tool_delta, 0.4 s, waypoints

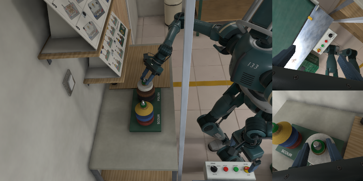R -60 935 926, -60 72 -35, -50 1 87, 44. L 320 894 413, 0 100 0, -31 0 95, 110. Base. Camera 1906, -9 74 67, 99 12 0

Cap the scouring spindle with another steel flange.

R498501489500500500504 L500500500 B500500500
